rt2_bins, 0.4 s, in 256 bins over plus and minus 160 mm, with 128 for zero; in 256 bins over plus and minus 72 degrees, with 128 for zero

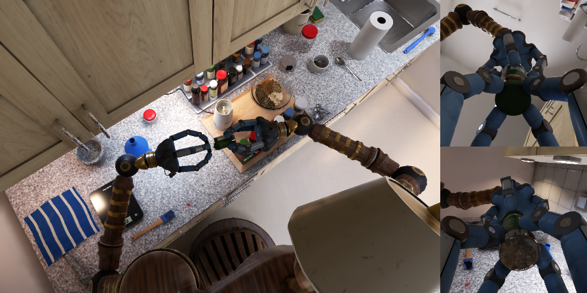R 477 -36 332, 0 100 0, 79 0 -62, 35, tips 0 -26 177, 34 -11 180, 17 28 178, -21 10 175. L 479 57 330, 0 -100 1, 37 -1 -93, 39, tips 0 29 178, 30 -1 179, -2 -29 178, -28 2 178. Base. Camera 131 127 1333, 32 -12 -94, -25 -97 3

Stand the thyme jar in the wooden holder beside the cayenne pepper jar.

0 127 128 127 128 129 129 229 128 128 128 128 128 128 128 128 128 128 128 128 128 128 128 128 127 128 224 128 128 128 128 128 128 129 128 128 128 127 128 128 128 128
